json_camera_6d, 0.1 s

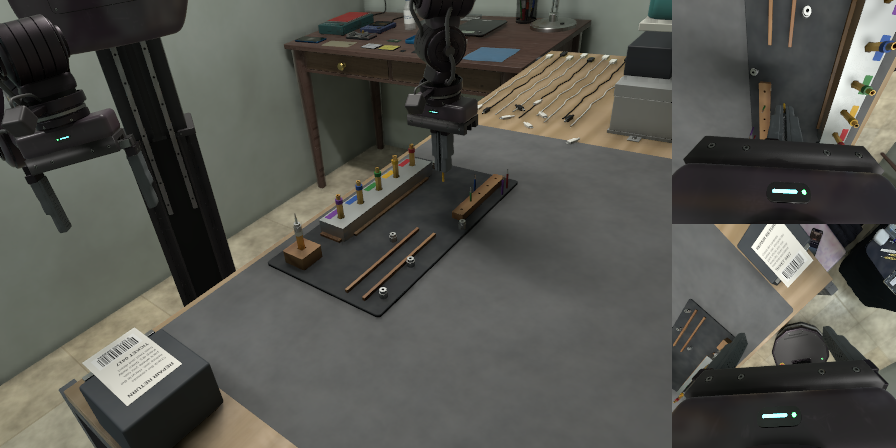R -303 -19 695, 24 88 42, -96 27 -1, 110. L 191 -107 935, 14 83 54, -75 -27 61, 2. Base. Camera 539, -13 -83 -54
{"right": {"position": [-0.303, -0.019, 0.695], "rotation": [0.121, 0.399, -0.909, -0.962, 0.272, -0.009], "gripper": 0.110}, "left": {"position": [0.191, -0.107, 0.935], "rotation": [-0.651, 0.484, -0.585, -0.747, -0.270, 0.607], "gripper": 0.002}, "base": [0.000, 0.000, 0.000]}

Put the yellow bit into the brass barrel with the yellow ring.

{"right": {"position": [-0.303, -0.019, 0.695], "rotation": [0.121, 0.399, -0.909, -0.962, 0.272, -0.009], "gripper": 0.110}, "left": {"position": [0.158, -0.136, 0.961], "rotation": [-0.651, 0.482, -0.586, -0.748, -0.275, 0.604], "gripper": 0.000}, "base": [0.000, 0.000, -0.001]}
